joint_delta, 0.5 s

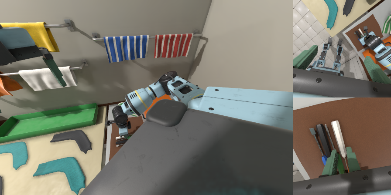R joints 89 50 -106 105 70 -67 11, 415 -262 811, 0 -2 -100, 77 -63 1, 22. L joints 128 -3 -73 67 -74 112 -104, 427 -61 1279, 0 0 -100, 0 -100 0, 110. Torso joints 485. Base. Head -54 40. Camera 105 -69 1417, 45 -62 -64, -81 -58 0

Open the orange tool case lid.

R544533526556531444502503 B500500500
